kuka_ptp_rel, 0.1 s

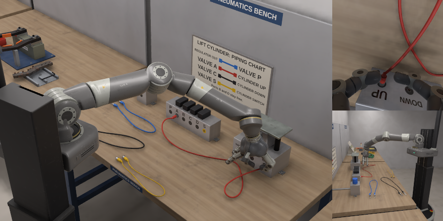R joints 24 84 -55 56 -87 -65 32, 606 -556 63, 22 -11 -97, 5 99 -10, 23, tips 0 -24 158, 30 124 157, 0 22 160, -30 125 157. Torso joints 874. Base. Camera -958 -1121 1401, 70 46 -54, 55 -84 0

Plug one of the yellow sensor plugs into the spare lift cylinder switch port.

PTP_REL {A1 -1.18, A2 -2.23, A3 0.33, A4 4.45, A5 0.72, A6 -0.25, A7 -4.57}
GRIP(22.3)
